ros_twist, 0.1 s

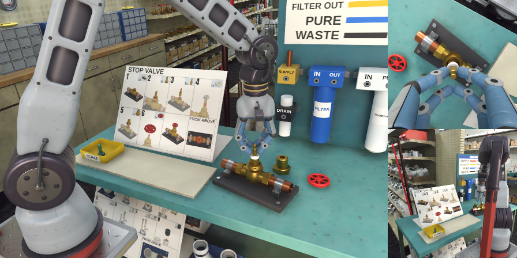R 687 -328 125, 0 0 -100, -43 90 0, 11, tips 19 -11 146, 18 15 146, -18 9 146, -18 -6 146. Camera 20 -535 514, 78 46 -43, 47 -88 -7

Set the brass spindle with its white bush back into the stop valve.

twist: {linear: {x: 0.000, y: 0.000, z: 0.094}, angular: {x: 0.00, y: 0.00, z: 0.00}}
gripper: {position: 0.024}
thumb: {thumb_x: 0.002, thumb_y: -0.053, thumb_z: -0.004}
index: {index_x: 0.000, index_y: 0.042, index_z: -0.004}
middle: {middle_x: 0.000, middle_y: 0.052, middle_z: -0.003}
ring: {ring_x: 0.000, ring_y: -0.082, ring_z: -0.003}
